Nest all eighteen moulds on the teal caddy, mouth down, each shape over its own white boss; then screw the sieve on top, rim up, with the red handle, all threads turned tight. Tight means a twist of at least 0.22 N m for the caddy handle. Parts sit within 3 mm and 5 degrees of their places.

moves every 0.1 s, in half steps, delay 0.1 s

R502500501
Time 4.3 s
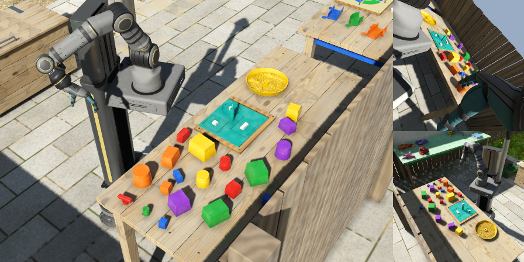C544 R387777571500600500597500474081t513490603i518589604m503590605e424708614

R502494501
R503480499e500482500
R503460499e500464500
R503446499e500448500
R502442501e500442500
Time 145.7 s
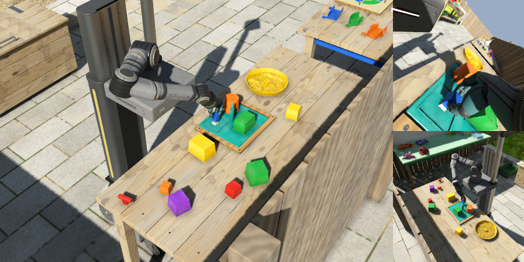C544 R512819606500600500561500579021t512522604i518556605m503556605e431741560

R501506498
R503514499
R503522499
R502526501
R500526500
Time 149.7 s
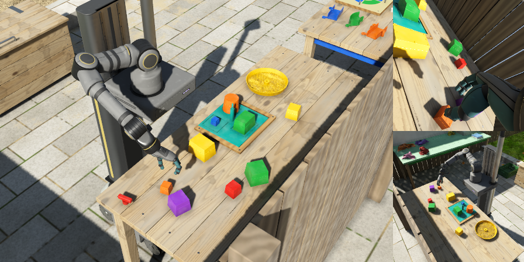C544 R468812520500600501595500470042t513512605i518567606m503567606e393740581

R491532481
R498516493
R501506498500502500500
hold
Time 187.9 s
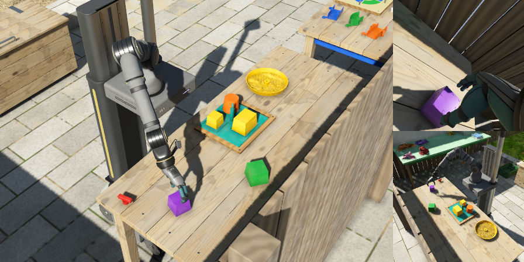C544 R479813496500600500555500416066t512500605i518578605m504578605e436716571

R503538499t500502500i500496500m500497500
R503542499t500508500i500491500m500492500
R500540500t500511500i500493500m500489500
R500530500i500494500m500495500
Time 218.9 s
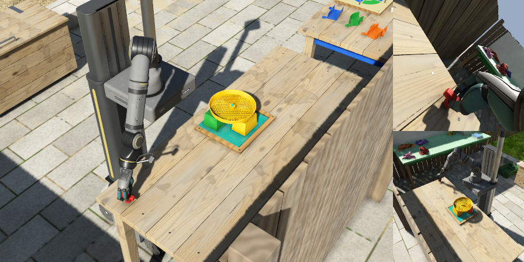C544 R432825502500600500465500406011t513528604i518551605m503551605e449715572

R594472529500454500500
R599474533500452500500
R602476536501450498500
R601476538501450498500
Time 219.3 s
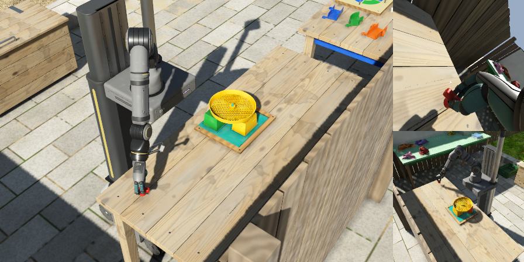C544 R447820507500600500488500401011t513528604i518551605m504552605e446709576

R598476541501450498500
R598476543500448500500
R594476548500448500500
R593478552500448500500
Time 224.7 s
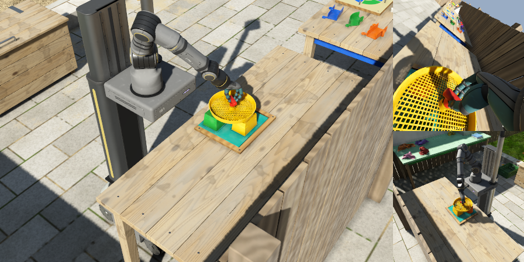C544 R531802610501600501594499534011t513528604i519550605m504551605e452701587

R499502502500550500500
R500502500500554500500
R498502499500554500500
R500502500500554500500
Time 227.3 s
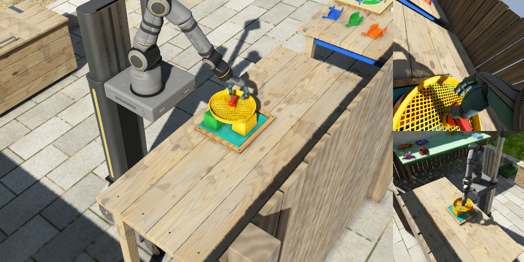C544 R537802617501600500600499493032t512516605i517561605m504561605e463693614

R531498474500446500500t500503499
R519496466501446498500
R506494466501448498500t499503499
R489476495501448498500t498502500e465526424
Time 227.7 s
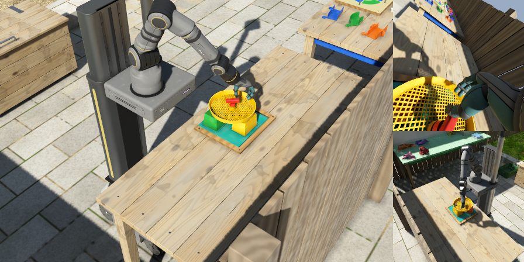C544 R542802614500600500598500522030t514518604i517561605m504561605e464698599

R470460522501446498500e454510452
R440464513502446501500
R418478487502446501500t499499500
R428492476502446501500t500499500
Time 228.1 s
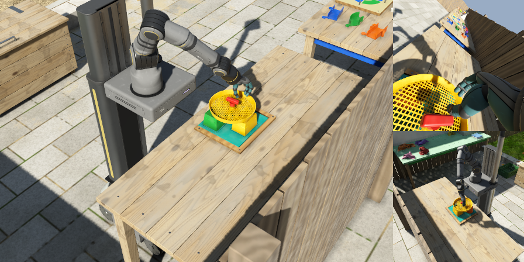C544 R539798615500600500587500549029t512520604i517561605m504561605e458701588

R451496483500446500500
R474500496500446500500
R485504502500446500500t500499500
R484520504500448500500
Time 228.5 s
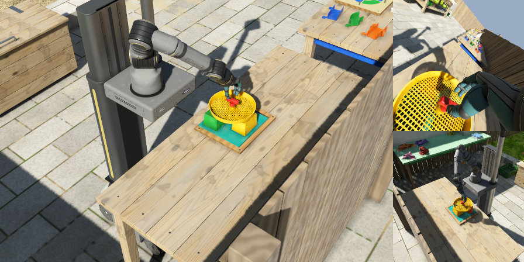C544 R530797612501600500569500572029t512519604i517561605m504561605e450706580

R482534505500450500500
R485534521
R495522538499484502500
R512510550
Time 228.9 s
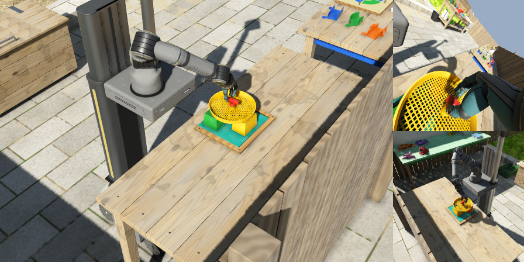C544 R527801613501600500548500588030t512518604i517561605m504561605e452713574

R528502551
R545500539502502501500t501502500
R556500521t501503500
R559500497
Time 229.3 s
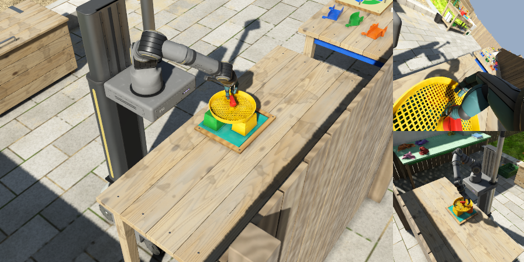C544 R530802620500600500546500589033t513515605i517561605m504561605e458713576

R556500475t499504500
R539500455
R520496450
R499480477t497500500
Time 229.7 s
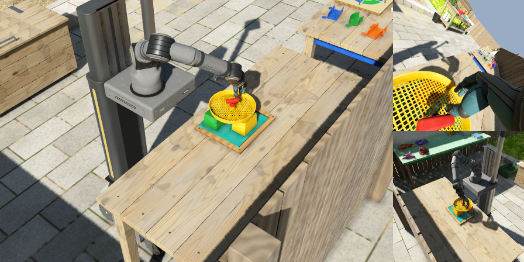C544 R539802619500600500547500588028t515520605i517561605m504561605e464716575

R477464507t497498500
R446466504
R422482480t500498500
R426510469
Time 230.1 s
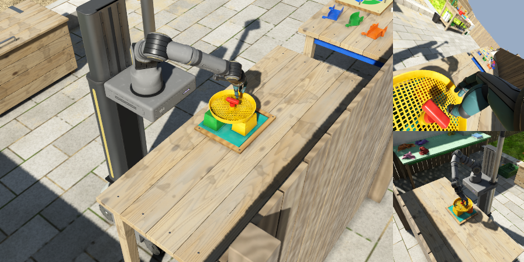C544 R537798617500600500547500588028t512520604i517561605m504561605e460714575

R446532477t501499500
R474532509
R494522534
R512510548
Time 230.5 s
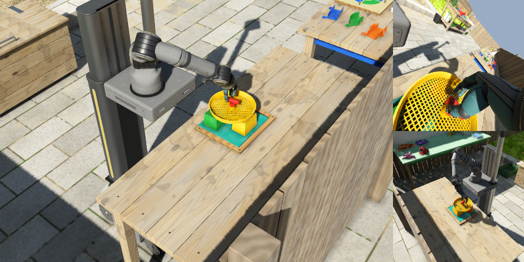C544 R527801614500600500547499588030t512518605i517561605m504561605e453713574

R529502549
R545500537
R557500520
R560500495t500503500
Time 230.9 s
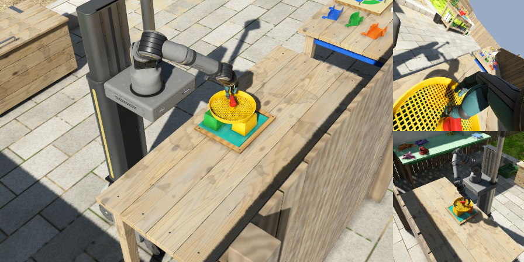C544 R530802621500600500547500588032t513516605i517561605m504561605e459713576

R554500475
R539500455t498503499
R520496450
R498480479
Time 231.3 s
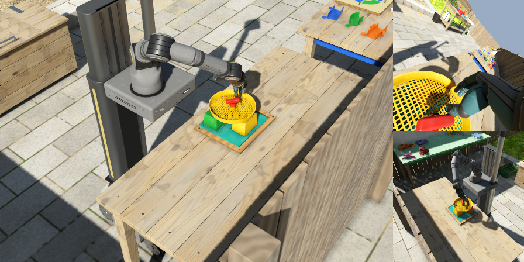C544 R539802619500600500547500588028t515520605i517561605m504561605e464716575

R477464507t497498500
R444466504t498497501
R422482480t500498501
R426510469
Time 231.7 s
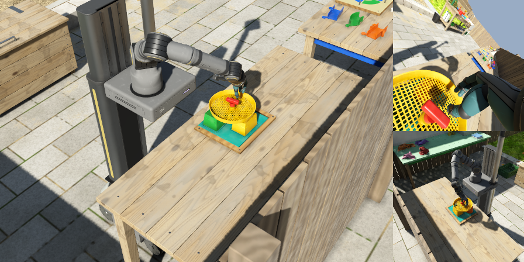C544 R537798617500600500547500588029t512520604i517561605m504561605e461714576

R446532477
R474532509
R494522534
R512510548
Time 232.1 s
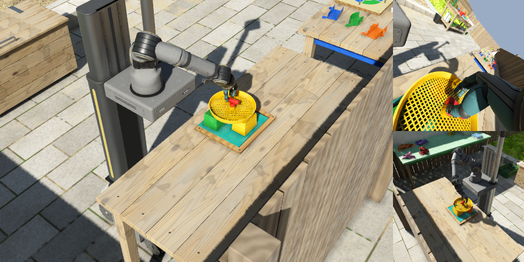C544 R527801614500600500547499588030t512518605i517561605m504561605e453713574

R529504549
R545500537
R557500520t501502499
R560500495t500503499
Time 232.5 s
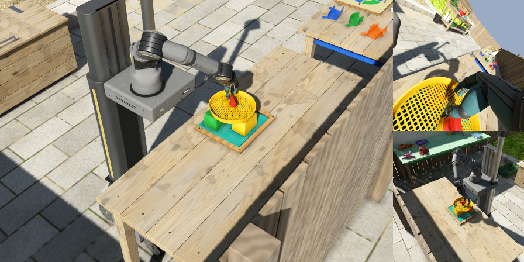C544 R530803621500600500547500588032t513516605i517561605m504561605e459713576

R554500475
R539498455
R520496450t498501500
R498480479t497500500
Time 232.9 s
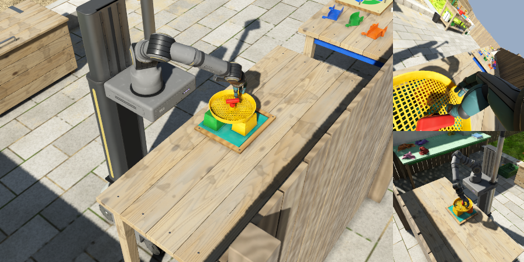C544 R539802619500600500547500588028t515520604i517561605m504561605e465716575

R482464511t497498500
R480466525
R487480521t500498500
hold
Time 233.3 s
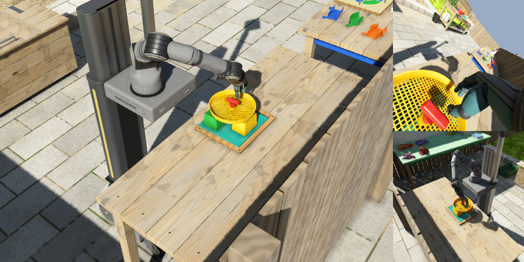C544 R538799618500600500547500588029t512519604i517561605m504561605e462714576

hold
hold
hold
R463498478500504500500
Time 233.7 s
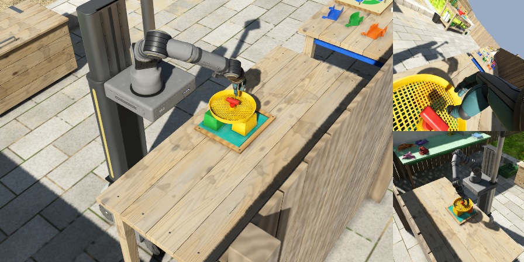C544 R537798619500600500547500588030t512518604i517561605m504561605e462713577

R433500459500506500500
R428516457
R447534475
R474534509500498500500
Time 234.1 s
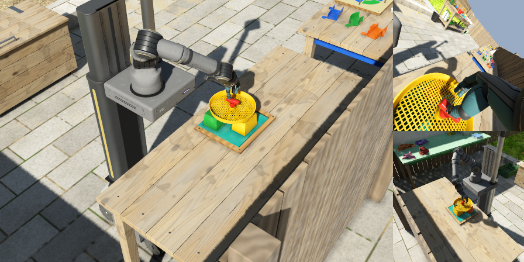C544 R529799614500600500549500587030t512518604i517561605m504561605e454711575

R494522534500494500500
R512508548
R529502549
R546500535t501502500
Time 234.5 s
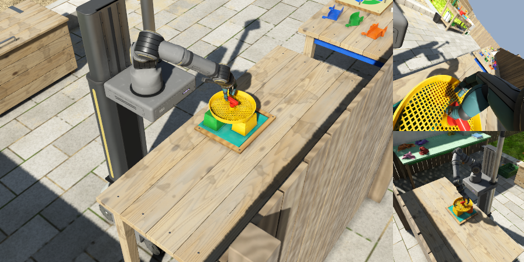C544 R528803618500600500547500588032t512516604i517561605m504561605e455712575

R557500518
R558500495t501503500
R554500475t500503500
R539500455t499503500
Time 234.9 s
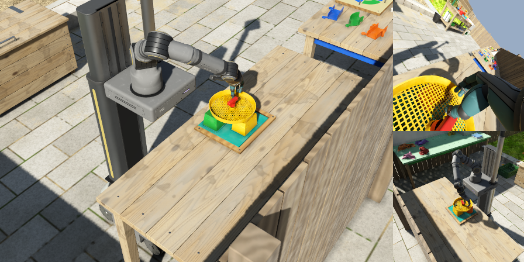C544 R536803621500600500547500588031t515517604i517561605m504561605e463714576

R520496450t497502500
R498480479
R476464509t497498501
R444466504
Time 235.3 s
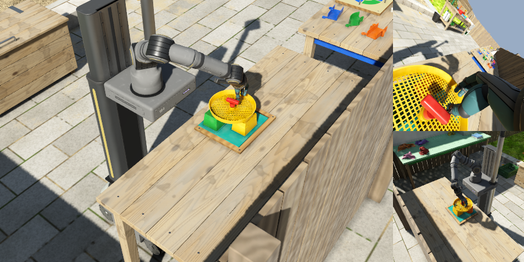C544 R539801616500600500547499588027t513521604i517561605m504561605e464716575

R420482480t500498500
R426512469
R448532478
R474532509
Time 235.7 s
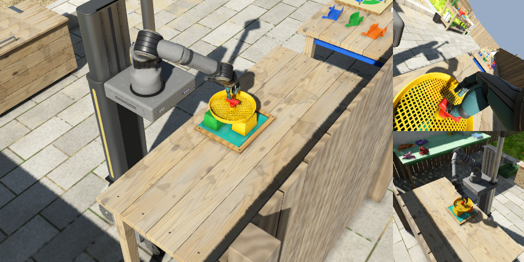C544 R529799614501600500547500588030t512519605i517561605m504561605e454712575

R494522534
R512510548
R528502551
R545500537
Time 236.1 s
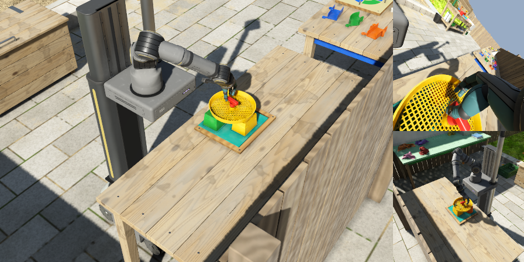C544 R528803618500600500547500588032t512516605i517561605m504561605e455712575

R557500520t501502500
R560500495500500500500t500503500
R554500475
R539500455
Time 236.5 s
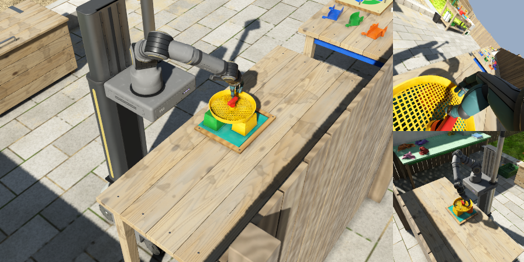C544 R536803621500600500547500588031t514518605i517561605m504561605e463714576

R520496450
R499480477
R477464507t497499500
R444466504t498498500
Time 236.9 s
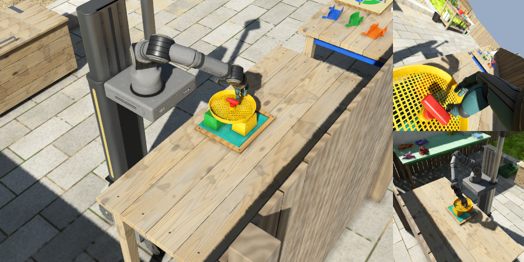C544 R539801616500600500547500588028t513520605i517561605m504561605e464716575

R420482480t499498500
R426510469t500498500
R448532478t501499500
R474534509
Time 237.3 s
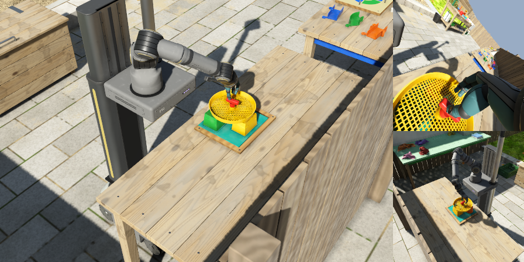C544 R529799614501600500547500588030t512518605i517561605m504561605e454712575

R494522534
R512508548
R528502551
R545500537
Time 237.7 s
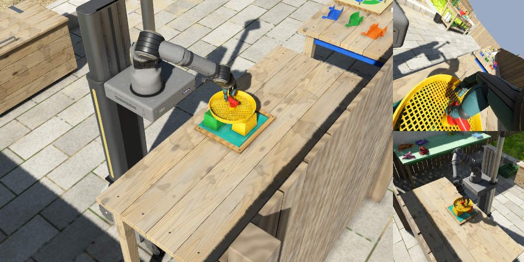C544 R528803618500600500547500588032t512516605i517561605m504561605e455712575

R557500520t500503500
R560500495
R554500475t499504499
R539500455
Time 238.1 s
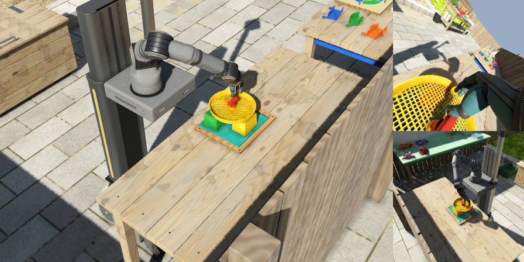C544 R536803621500600500547500588031t514518605i517561605m504561605e463714576

R520496450
R499480477t497499500
R477464507
R444466504t498497501
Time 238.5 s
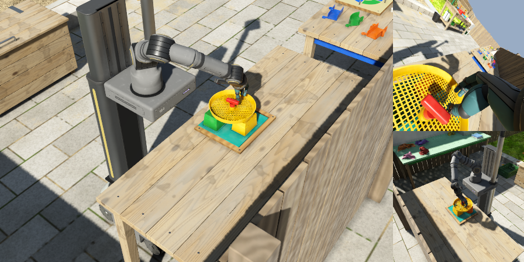C544 R539802616500600500547500588027t513521604i517561605m504561605e464716575

R420482480t500498500
R426510469
R448532478t501499500
R474534509
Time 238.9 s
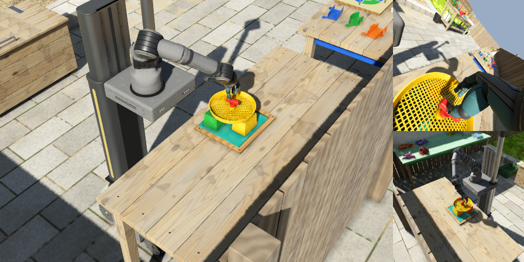C544 R529799614501600500547500588030t512518604i517561605m504561605e454711575

R494522534
R511508547
R525502548
R541502538
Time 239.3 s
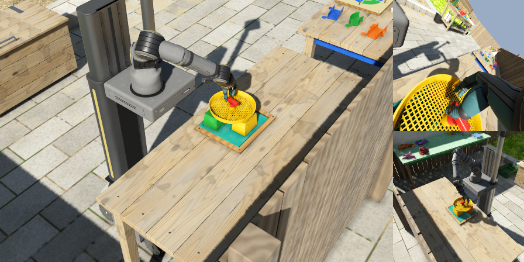C544 R528803618500600500547500588032t512516605i517561605m504561605e455712575

R551500524t501503500
R556500503
R553500485t499504500
R542498465
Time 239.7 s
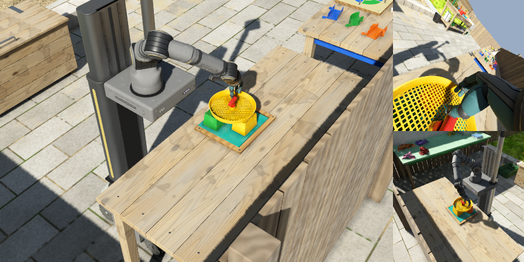C544 R535803622500600500547500588031t515517605i517561605m504561605e462713577

R528496458
R502478480t496501500
R477464499t494498500
R451464481500502500500t493495500
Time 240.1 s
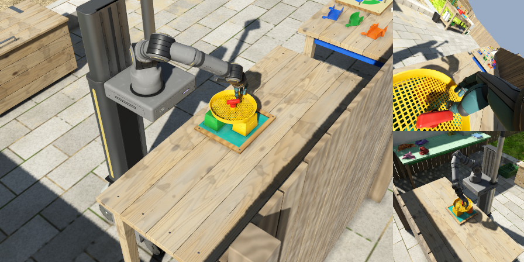C544 R539802618500600500547500588024t516524604i517561605m504561605e464715576

R438478450500504500500t495494500
R450492445t500497500
R470500461
hold
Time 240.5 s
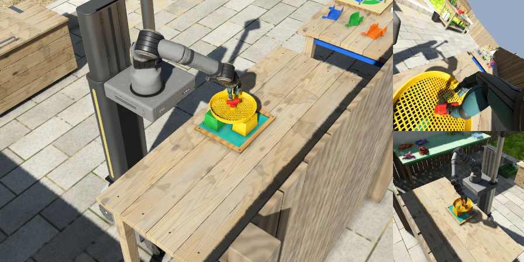C544 R531798612501600500548500587030t511518604i517561605m504561605e455712575

R495502494t501500500
hold
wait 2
R501500498500486500500
R501500496500474500500
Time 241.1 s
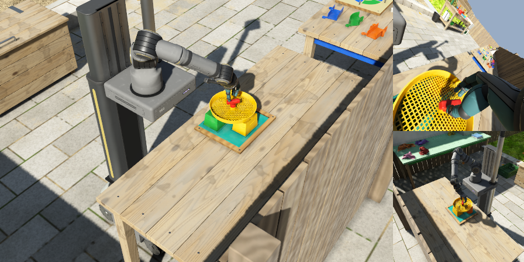C544 R530798611500600500548500587030t512518604i517561605m504561605e453712575

R503500497500462500500
R501500496500458500500
R501500496500456500500
R501500496500458500500
